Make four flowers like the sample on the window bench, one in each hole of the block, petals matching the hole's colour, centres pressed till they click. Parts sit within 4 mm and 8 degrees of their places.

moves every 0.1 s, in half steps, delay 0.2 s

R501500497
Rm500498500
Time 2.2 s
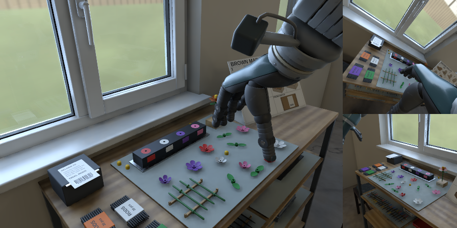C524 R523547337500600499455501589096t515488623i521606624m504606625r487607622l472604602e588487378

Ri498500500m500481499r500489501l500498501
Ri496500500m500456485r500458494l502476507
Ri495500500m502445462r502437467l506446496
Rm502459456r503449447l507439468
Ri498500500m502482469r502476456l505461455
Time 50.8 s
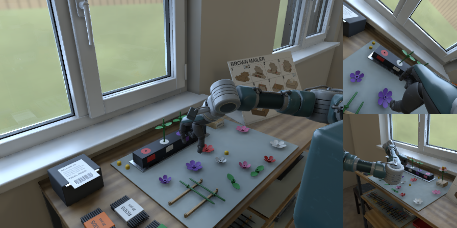C524 R512609422499600501436499577037t515511625i515582625m507543574r491540566l478539559e610573417

R502530496
R501514497
hold
hold
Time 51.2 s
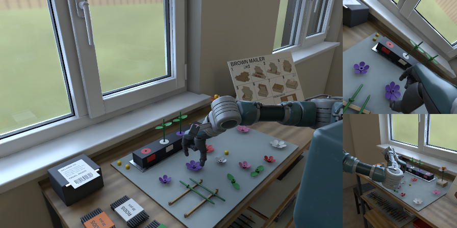C524 R513618420500600500436500577037t515511625i515582625m507543574r491540566l478539559e611577415

R499512498e500498500
R499526498
R499530498
R499524498
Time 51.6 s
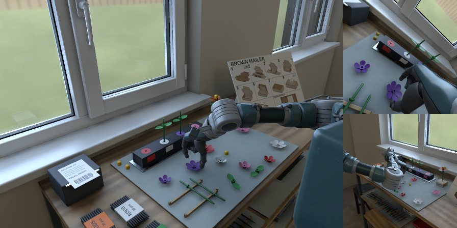C524 R513620421500600500436500577037t515511625i515582625m507543574r491540566l478539559e611577415

R498514497
R501504497500502500500
hold
Rt500504500i500497500
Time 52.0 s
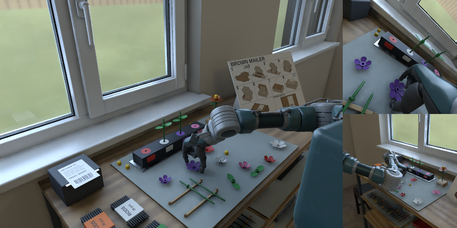C524 R513624421500600500437500577037t515511625i515582625m507543574r491540566l478539559e611579415

Rt500506500i500495500
Ri500495500
Rt500505500i500495500
Rt500504500i500495500
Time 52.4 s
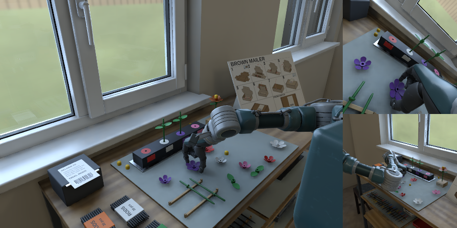C524 R513624421500600500437500578030t515516625i515578625m507543574r491540566l478539559e611579415

Rt500504500i500495500
Rt500502499i500497499
Rt500505499i501495499m500500498r499500498l501500498
Rm500500497r500500497
R498500497t500507499i500494500m500500497l501500497
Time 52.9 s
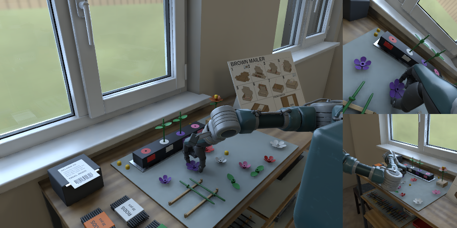C524 R513624421500600500437500578027t515517625i515575625m507543574r491540566l478539559e611579415

Rm500500497r500500497
Rm500500497r500500497l500500498
hold
R499498498i501494499m500500497r500501498l500501498
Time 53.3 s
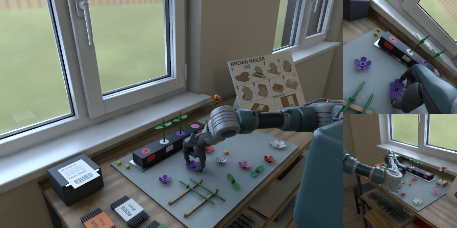C524 R512624421500600500437500578026t515518624i515575626m507543570r490540562l479539556e611579415

R500486500
R498470501
R497446509500498500500m500501499r499501499
R491426520500496500500
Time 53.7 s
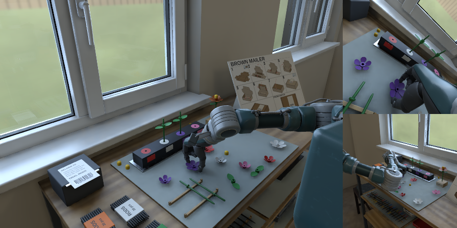C524 R513622421500600500437500578026t515518624i515575625m507543567r491541560l479540554e611578415

R489414535500496500500
R485412547500496500500e488448515
R485416557500496500500e487448513
R482420564502496499500e480452510
